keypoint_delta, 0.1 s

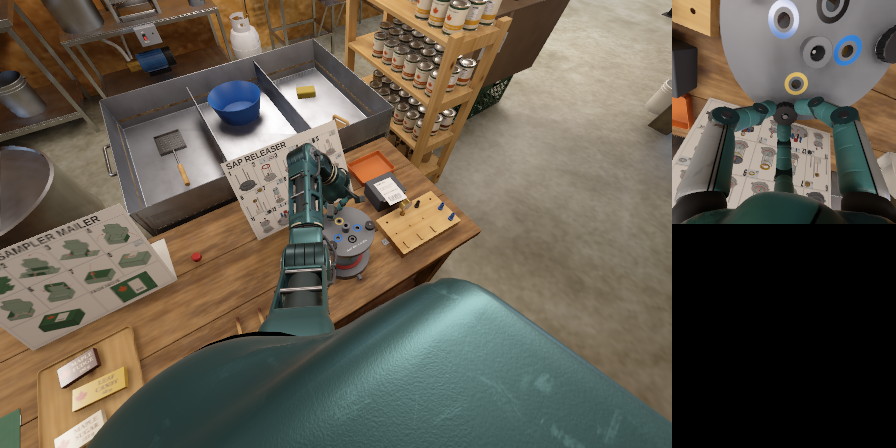R -9 699 503, 0 100 0, -93 0 -38, 25, tips 0 -19 152, 20 12 152, -17 10 153. Base. Head -46 57. Camera 900, 0 84 54, 100 0 0

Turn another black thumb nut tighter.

R500500500485500483515500517t500514493i481489490m520489488 B500500500
